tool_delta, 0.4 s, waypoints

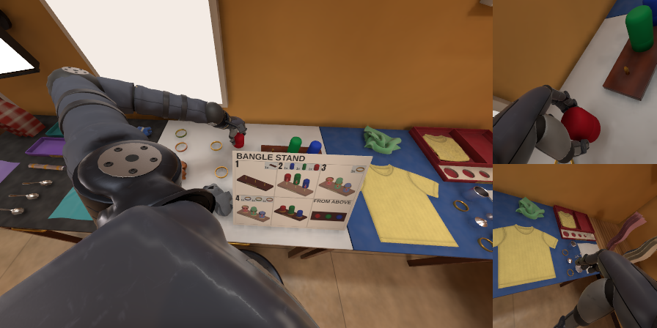R 565 251 5, 0 100 0, 71 0 71, 96, tips 15 -12 123, 21 106 124, 4 106 125, -13 107 122, -28 104 102. L -39 539 517, 0 100 0, -56 0 -83, 42, tips 15 -18 124, 24 -76 126, 5 -73 125, -10 -43 56, -22 -42 51. Base. Head 45 55. Camera 1433, 0 82 57, 100 0 0

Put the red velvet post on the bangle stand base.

R500500500 L557460498500500503485t502466490i498519496m501515495r500500500l500500500 B500500500 E499500
